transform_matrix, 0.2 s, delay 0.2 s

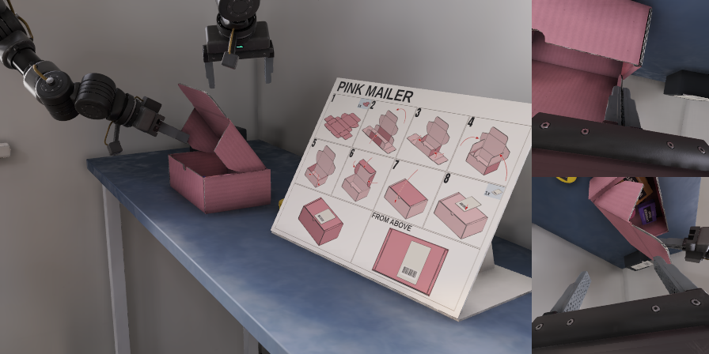R 546 -37 258, 42 50 -76, -81 58 -7, 97. L 544 172 113, 84 -22 -49, 25 97 0, 2. Base. Camera -247 -1058 406, 62 74 -26, 76 -64 -1
right matrix: -0.406 -0.814 0.416 0.546 -0.646 0.577 0.499 -0.037 -0.646 -0.066 -0.760 0.258; gripper: 0.097
left matrix: -0.477 0.248 0.843 0.544 0.119 0.969 -0.218 0.172 -0.871 -0.003 -0.491 0.113; gripper: 0.002
base: 0.000 0.000 0.000

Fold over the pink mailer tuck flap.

right matrix: -0.244 -0.952 0.183 0.578 -0.774 0.305 0.554 0.013 -0.584 -0.006 -0.812 0.250; gripper: 0.110
left matrix: -0.485 0.254 0.837 0.544 0.130 0.967 -0.218 0.172 -0.865 0.003 -0.503 0.110; gripper: 0.000
